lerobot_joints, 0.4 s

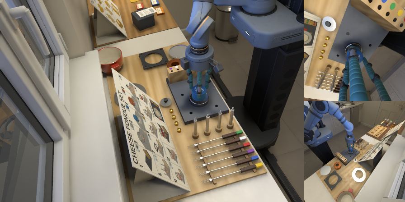R joints 28 -82 40 105 -11 42 63, 419 229 905, 0 0 -100, -34 -94 0, 57. Torso joints 792. Base. Camera 694 929 1662, -7 -68 -73, -96 24 -13
{"j1.pos": 28.2, "j2.pos": -82.2, "j3.pos": 39.6, "j4.pos": 104.6, "j5.pos": -11.0, "j6.pos": 41.6, "j7.pos": 63.4, "grip.pos": 44, "t1.pos": 792.4, "forward.pos": 0.0, "left.pos": 0.0, "turn_left.pos": 0.0}

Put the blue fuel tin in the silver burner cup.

{"j1.pos": 28.5, "j2.pos": -82.5, "j3.pos": 41.7, "j4.pos": 104.6, "j5.pos": -10.3, "j6.pos": 39.1, "j7.pos": 64.1, "grip.pos": 37, "t1.pos": 792.4, "forward.pos": 0.0, "left.pos": 0.0, "turn_left.pos": 0.0}
